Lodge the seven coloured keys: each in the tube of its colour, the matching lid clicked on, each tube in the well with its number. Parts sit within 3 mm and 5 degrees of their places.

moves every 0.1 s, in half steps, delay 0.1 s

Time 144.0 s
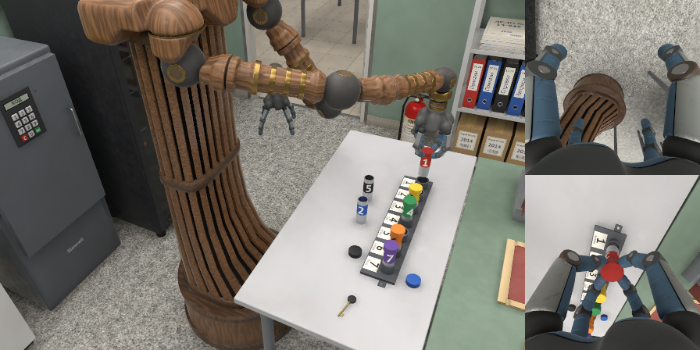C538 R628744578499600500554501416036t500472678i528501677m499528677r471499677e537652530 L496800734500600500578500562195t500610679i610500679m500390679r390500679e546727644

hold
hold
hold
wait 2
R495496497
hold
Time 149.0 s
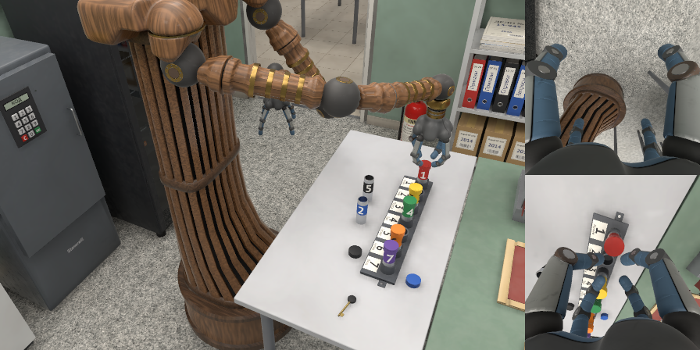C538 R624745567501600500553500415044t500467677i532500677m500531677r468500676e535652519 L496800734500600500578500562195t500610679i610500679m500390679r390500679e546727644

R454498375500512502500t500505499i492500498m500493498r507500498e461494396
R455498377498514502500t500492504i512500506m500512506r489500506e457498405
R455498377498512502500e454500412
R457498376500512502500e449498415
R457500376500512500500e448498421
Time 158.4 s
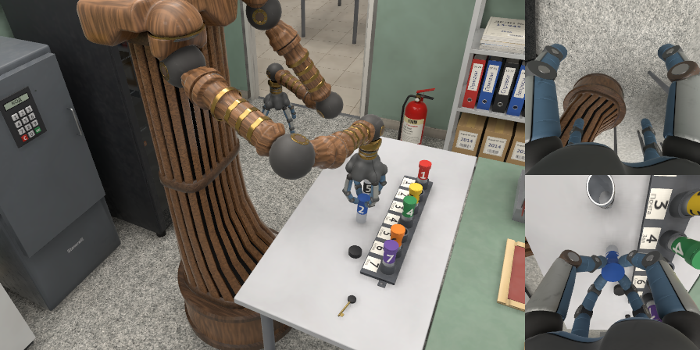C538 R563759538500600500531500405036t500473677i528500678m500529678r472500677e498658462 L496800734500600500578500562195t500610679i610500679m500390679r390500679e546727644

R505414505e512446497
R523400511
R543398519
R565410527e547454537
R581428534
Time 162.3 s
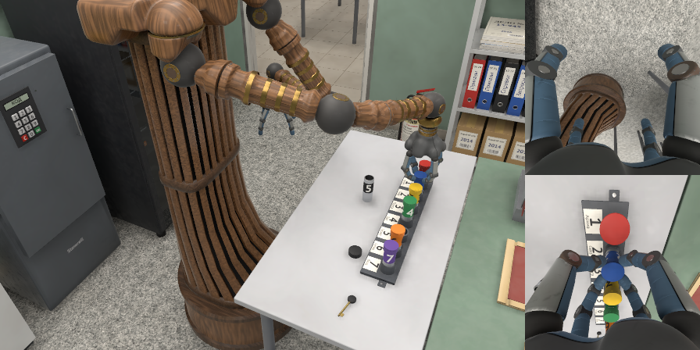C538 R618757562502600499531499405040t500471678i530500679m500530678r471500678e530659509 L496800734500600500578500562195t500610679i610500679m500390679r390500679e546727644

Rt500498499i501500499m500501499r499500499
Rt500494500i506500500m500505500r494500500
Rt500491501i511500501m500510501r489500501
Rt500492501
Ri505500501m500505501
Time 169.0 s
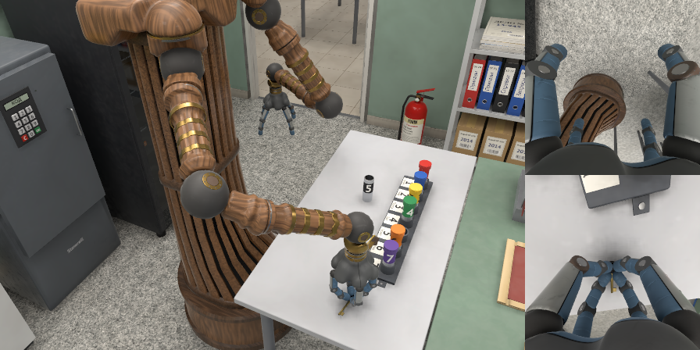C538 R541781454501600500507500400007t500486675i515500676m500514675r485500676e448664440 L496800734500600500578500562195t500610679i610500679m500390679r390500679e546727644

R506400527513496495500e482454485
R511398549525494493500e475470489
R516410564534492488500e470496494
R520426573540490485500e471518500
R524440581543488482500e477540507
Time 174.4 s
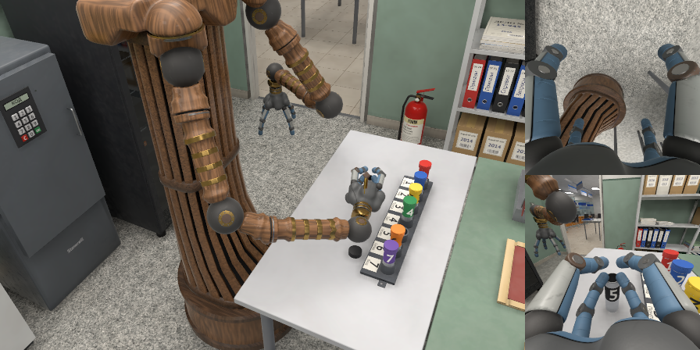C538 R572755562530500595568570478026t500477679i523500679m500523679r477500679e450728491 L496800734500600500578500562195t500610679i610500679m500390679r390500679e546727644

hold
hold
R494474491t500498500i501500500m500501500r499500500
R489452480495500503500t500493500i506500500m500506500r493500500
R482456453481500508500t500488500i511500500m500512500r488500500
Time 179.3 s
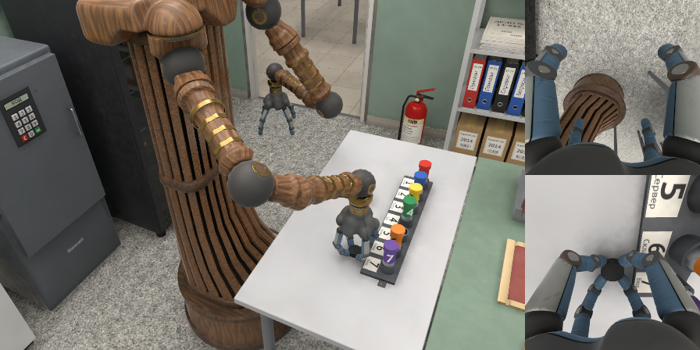C538 R551784501499600500527500404038t500472678i529500678m500529678r471500678e474666449 L496800734500600500578500562195t500610679i610500679m500390679r390500679e546727644

hold
R498494500
R498470502
R499440504e500468490
R504414518498500500500e512450491
R512396534495500503500e533444501
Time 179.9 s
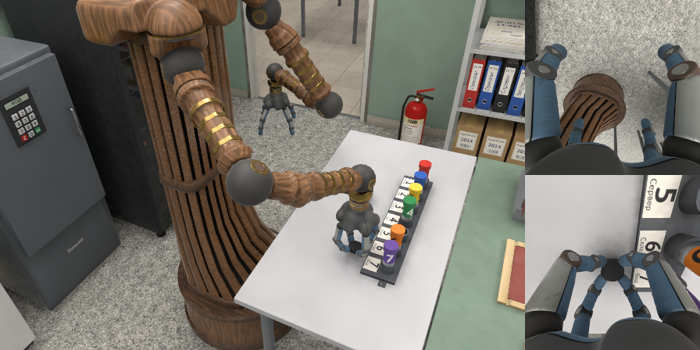C538 R551777501500600500527500404038t500472678i529500678m500529678r471500678e473662447 L496800734500600500578500562195t500610679i610500679m500390679r390500679e546727644

R519398559493500506500e562446519
R528408582491500506500e584452537
R534426601489500506500e603466557
R538444610489500506500e610478574
R540460616490500508500e614488590
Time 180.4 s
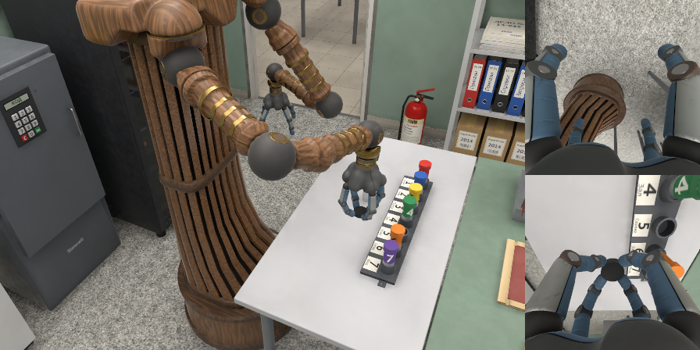C538 R557752518496600493527494404038t500472678i529500678m500529678r471500678e490649454 L496800734500600500578500562195t500610679i610500679m500390679r390500679e546727644

R539470621489498506500e607492597
R539480623489500506500e602502609
R541486620489500506500e593506617
R537496613493500504500e578512614
R532504601494500501500e559512600
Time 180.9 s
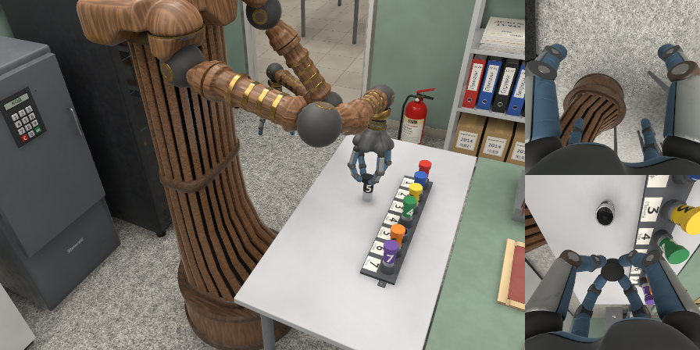C538 R569745551489598482528486405038t500472678i529500678m500529678r471500678e518647481 L496800734500600500578500562195t500610679i610500679m500390679r390500679e546727644

R522518571e539516575
R510528539
R503522514
hold
R497498497500500500500
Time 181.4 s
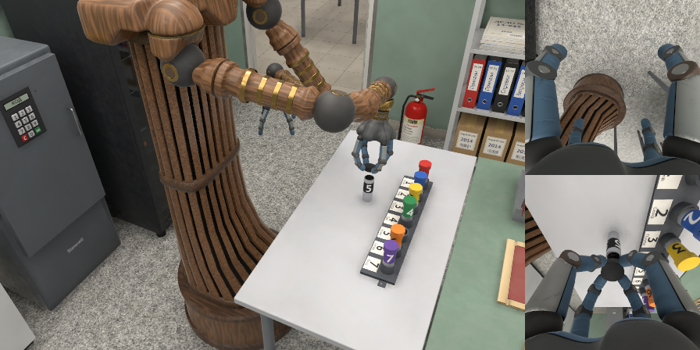C538 R575749568488597479528483406038t500472678i529500678m500529678r471500678e528651499 L496800734500600500578500562195t500610679i610500679m500390679r390500679e546727644

R498498498
hold
R498502500t500514494i479500490m502479490r521501490
R500516500500498498500t500522488i468500481m501468481r532501481
R500528502t500526485i463500476m501463477r537501476
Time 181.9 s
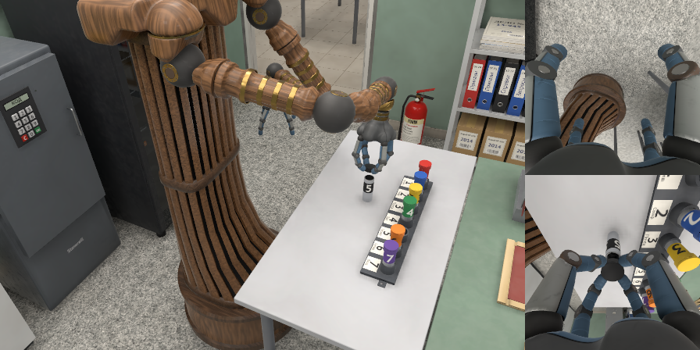C538 R575750568488597479528483406038t500472678i529500678m500529678r472500678e528651499 L496800734500600500578500562195t500610679i610500679m500390679r390500679e546727644

R498530502
R498524500m500463477r536500477
R498516498i463500476
R498506498
R495502497
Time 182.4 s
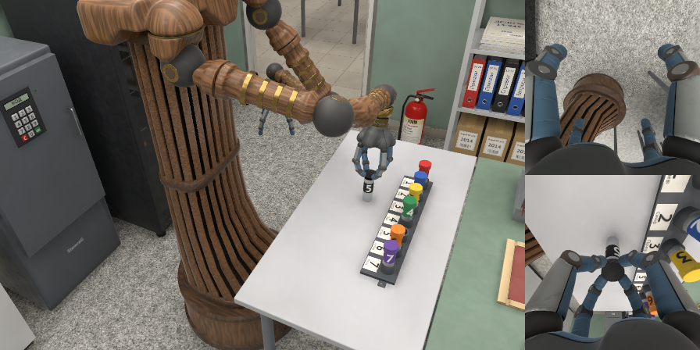C538 R575757568488597479529483406036t500473678i528500678m501528678r473501678e528656501 L496800734500600500578500562195t500610679i610500679m500390679r390500679e546727644

R494500493
R494498493505500497500e495496487
R495498495511500494500
R494500493518500490500
R492502492522500487500
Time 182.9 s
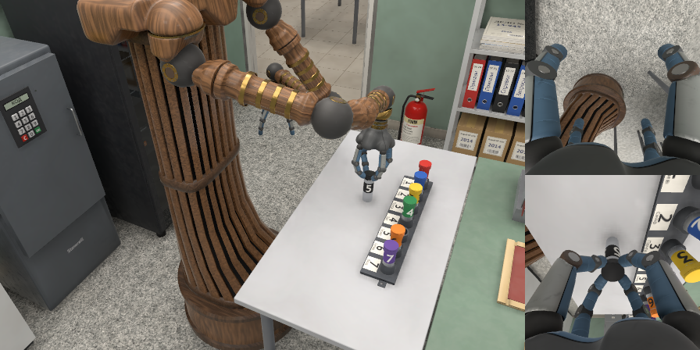C538 R575757567491598482528485405036t500473678i528500678m500528678r473501678e526655497 L496800734500600500578500562195t500610679i610500679m500390679r390500679e546727644

R494502491522500487500
R495504495520500489500
R498510498513500493500
R498520500e495510497
R498530502
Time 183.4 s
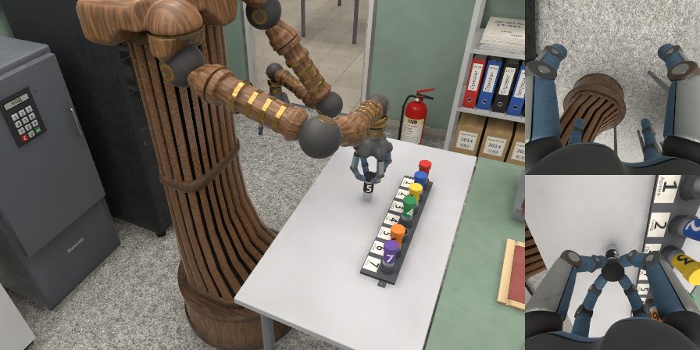C538 R574759567501600500528500404036t500473678i528500678m500528678r473501678e517660484 L496800734500600500578500562195t500610679i610500679m500390679r390500679e546727644

R498532500
R496532499
hold
R498530498
hold
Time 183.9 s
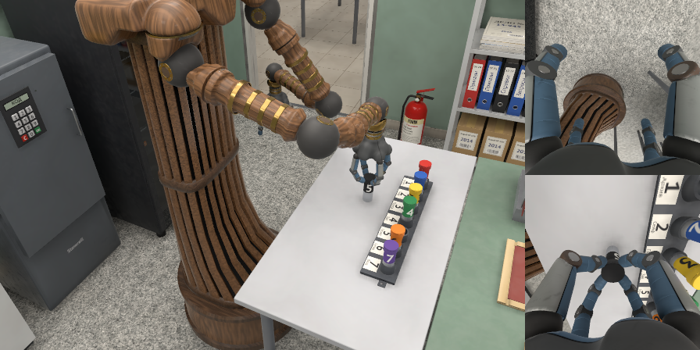C538 R574761567501600500528500404036t500473677i528500677m500528677r473501677e517661485 L496800734500600500578500562195t500610679i610500679m500390679r390500679e546727644

R498526498
R496514499
R495498497
R497478497e501486496
R500458492e499472488
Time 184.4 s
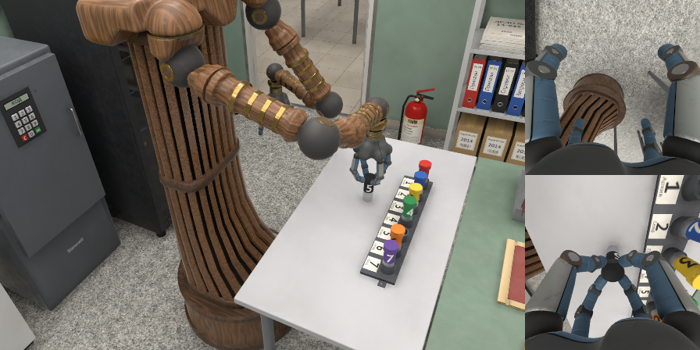C538 R575761567500600500528500404036t500473677i528500677m500529678r472501677e517661484 L496800734500600500578500562195t500610679i610500679m500390679r390500679e546727644

R507436466e493462475
R514430433e481458459
R526444402e471464451
R534466382e465476450
R538484373e464486455
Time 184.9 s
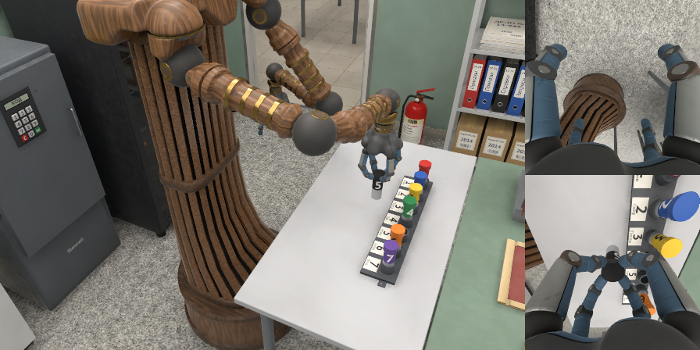C538 R579746550501600500528500404036t500473677i528500677m500529678r472501677e513651475 L496800734500600500578500562195t500610679i610500679m500390679r390500679e546727644

R538492375e465492461
R536496382e471496470
R531498391e476496476
R524498413e484498485
R515498439e490502492
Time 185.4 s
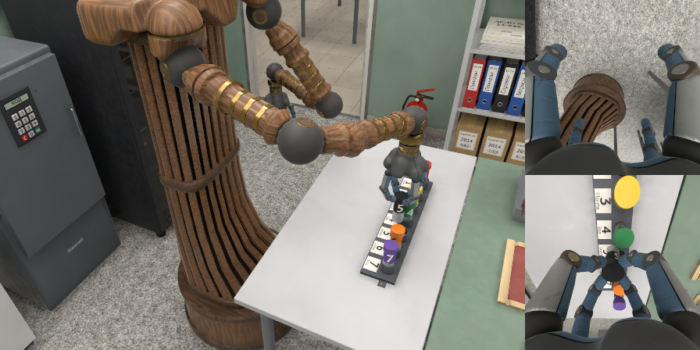C538 R590745518500600500528500404036t500473677i528500677m500529678r472501677e504649465 L496800734500600500578500562195t500610679i610500679m500390679r390500679e546727644

R507498468e498502498
Re502500502
hold
hold
hold
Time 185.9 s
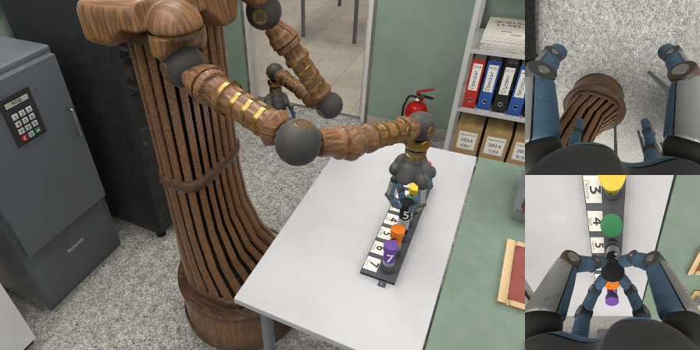C538 R592745512500600500528500404036t500473677i528500677m500529678r472501677e502649463 L496800734500600500578500562195t500610679i610500679m500390679r390500679e546728644

hold
R494512499
R492524500
R494524499502500498500
R496518499
R496518499
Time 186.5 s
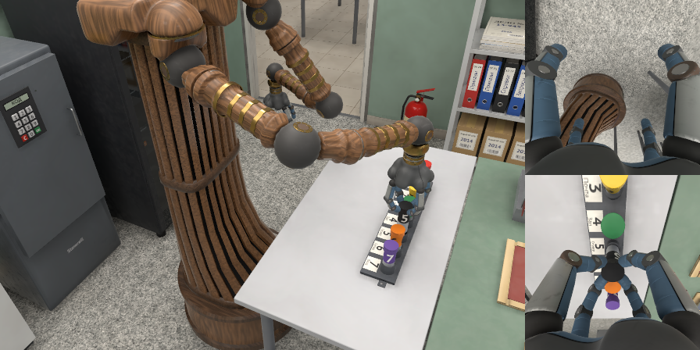C538 R591749512501600500528500404036t500473677i528500677m500529678r472501677e501651463 L496800734500600500578500562195t500610679i610500679m500390679r390500679e546727644

R496522499
R498526500e506512509
R498528500
R498522498
R496516499
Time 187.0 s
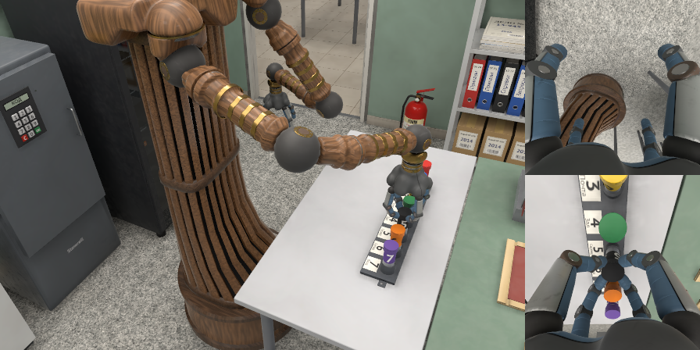C538 R591756512501600501528500404036t500473677i528500677m500529678r472501677e502655464 L496800734500600500578500562195t500610679i610500679m500390679r390500679e546727644

R498508500
hold
hold
hold
R496502499500500500500t500513493i480500490m500480490r520500490
Rt500500501i499500500m500499500r501500500
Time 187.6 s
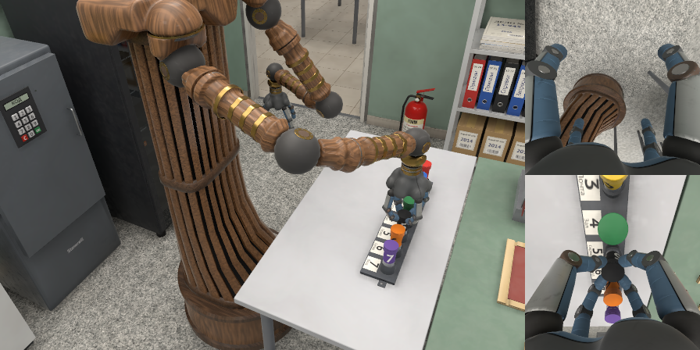C538 R591758512501600500528500404036t500473678i528500678m500529678r472501678e502656465 L496800734500600500578500562195t500610679i610500679m500390679r390500679e546727644

Rt500499500i501500500m500501500r499500500
R496504499t500499500i501500500m500501500r499500500
Rt500499499i501500499m500501499r499500499
Rt500498499i501500499m500502499r498500499
Rt500490500i509500500m500509500r490500500
Rt500489501i511500501m500511501r489500501
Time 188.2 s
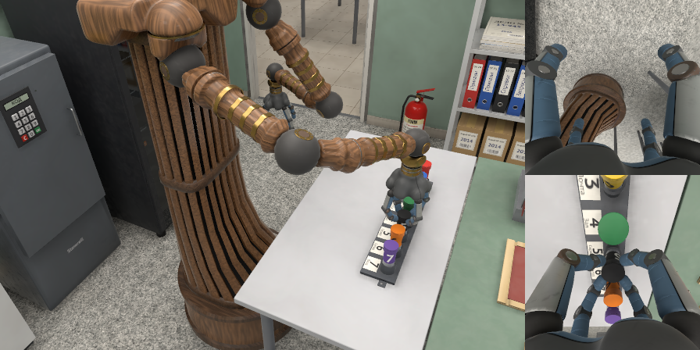C538 R591758512501600500528500404043t500469677i532500678m500532677r469500677e502656465 L496800734500600500578500562195t500610679i610500679m500390679r390500679e546727644

Rt500492501i509500501m500508501
Ri503500501m500503501
hold
hold
R498482498t500499500i501500500m500501500
R498464498i501500500
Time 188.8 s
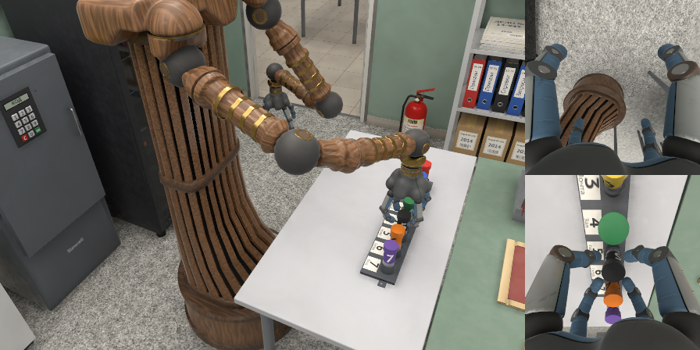C538 R591758512501600500528500404062t500459679i541500679m500541679r459500678e502656465 L496800734500600500578500562195t500610679i610500679m500390679r390500679e546727644

R498444500e503466493
R496430501
R498422498
R498426498
R498436498e503464497
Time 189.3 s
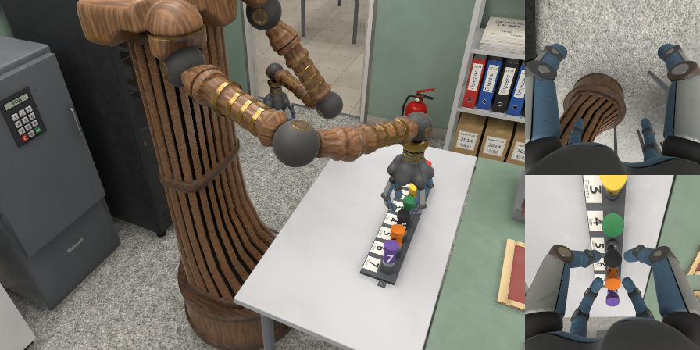C538 R591743512502600500528500404064t500458679i542500679m500542679r459500678e501648462 L496800734500600500578500562195t500610679i610500679m500390679r390500679e546728644

R498446498
R498464500
R498482500
R496492501
hold
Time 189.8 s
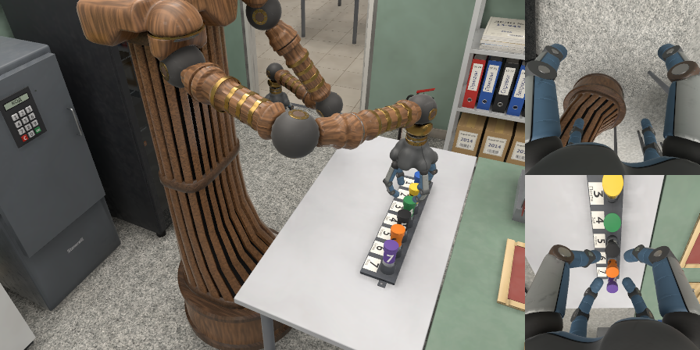C538 R591731512501600500528500404064t500458679i542500679m500542679r459500678e500641461 L496800734500600500578500562195t500610679i610500679m500390679r390500679e546728644

hold
hold
hold
hold
hold
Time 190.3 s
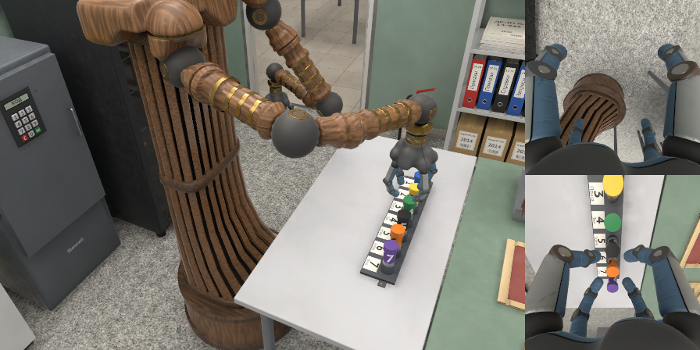C538 R591731512501600500528500404064t500458679i542500679m500542679r459500678e500641461 L496800734500600500578500562195t500610679i610500679m500390679r390500679e546728644

hold
hold
hold
hold
hold
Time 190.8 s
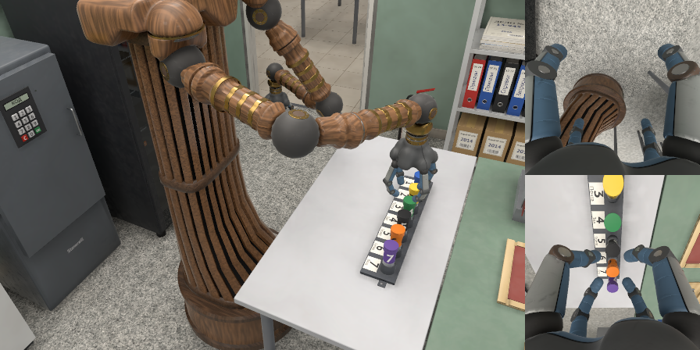C538 R591731512501600500528500404064t500458679i542500679m500542679r459500678e500641461 L496800734500600500578500562195t500610679i610500679m500390679r390500679e546728644

done
